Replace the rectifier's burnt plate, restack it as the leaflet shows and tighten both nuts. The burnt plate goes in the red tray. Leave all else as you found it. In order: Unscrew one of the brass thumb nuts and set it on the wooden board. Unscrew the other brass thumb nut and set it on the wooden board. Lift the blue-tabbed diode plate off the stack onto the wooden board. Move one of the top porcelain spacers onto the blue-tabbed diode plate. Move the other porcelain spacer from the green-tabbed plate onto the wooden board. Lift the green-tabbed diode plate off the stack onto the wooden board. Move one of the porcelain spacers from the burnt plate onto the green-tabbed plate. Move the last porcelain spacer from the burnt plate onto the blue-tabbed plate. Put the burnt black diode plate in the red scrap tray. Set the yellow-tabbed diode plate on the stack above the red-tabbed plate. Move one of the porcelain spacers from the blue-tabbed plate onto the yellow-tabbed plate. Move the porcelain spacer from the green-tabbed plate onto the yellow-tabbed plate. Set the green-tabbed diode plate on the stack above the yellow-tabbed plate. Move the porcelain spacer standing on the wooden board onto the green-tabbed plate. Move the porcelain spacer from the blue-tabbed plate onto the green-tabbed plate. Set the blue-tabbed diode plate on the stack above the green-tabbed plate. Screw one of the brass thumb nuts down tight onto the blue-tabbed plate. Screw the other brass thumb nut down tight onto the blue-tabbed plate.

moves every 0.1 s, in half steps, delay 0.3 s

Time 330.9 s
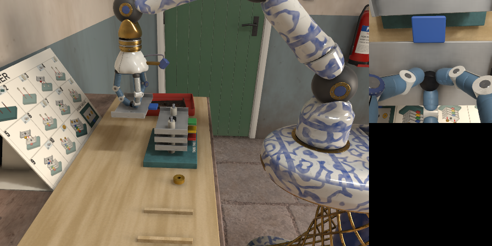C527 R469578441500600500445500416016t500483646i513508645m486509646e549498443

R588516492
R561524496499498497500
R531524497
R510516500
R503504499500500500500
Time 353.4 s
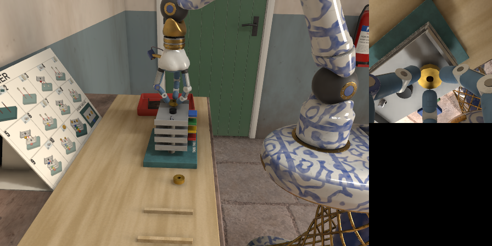C527 R493581450500600500584500554026t500479646i518510646m482509646e566487431

R500500500500386500500t500499501
R500500500500386500500i501501500
R500500500500386500500t500499500i501501500
R499500502500386500500
R499498502500386500500
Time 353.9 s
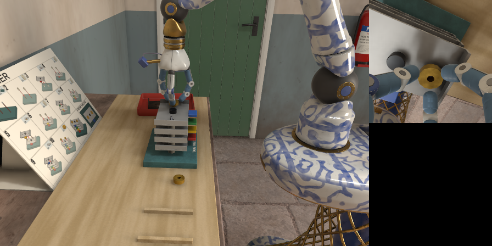C527 R493581450500600500495500600030t500477647i520511647m480511647e567486435

R500498500500386500500
R500500500500386500500
R500500500500386500500
R500500500500386500500
R500500500500388500500
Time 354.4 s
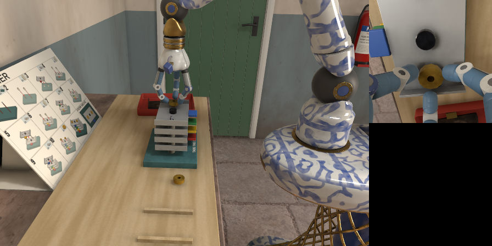C527 R493581450500600500410500544031t500476647i521512647m480511647e567486439

R500500500500386500500
R500498500500386500500
R500498500500388500500
R500500500501388498500
R500500500503386499500
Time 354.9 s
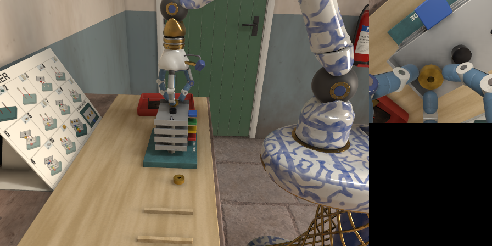C527 R493581450500600499418500442031t500476647i521512647m480511647e567486442

R500500500500386500500
R503500499500388500500
R500500500500388500500
R500500500500388500500
R500500500500386500500
